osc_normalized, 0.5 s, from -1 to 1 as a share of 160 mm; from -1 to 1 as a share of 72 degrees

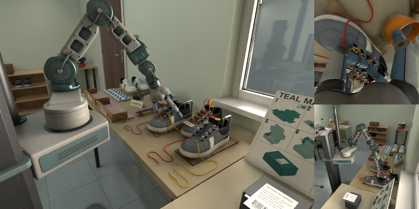R 524 -124 90, 38 -23 -89, 85 -28 44, 0, tips 0 -7 128, 96 0 156, 0 9 128, -97 0 156. Base. Camera -229 -583 456, 77 54 -35, 58 -82 0

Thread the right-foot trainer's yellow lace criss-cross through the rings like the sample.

[0.000, 0.000, 0.000, 0.000, 0.000, 0.000, 0.79, 0.000, -0.081, 0.015, 0.090, 0.000, -0.053, 0.000, 0.091, 0.021, -0.105, 0.000, -0.061, 0.000, 0.000, 0.000]
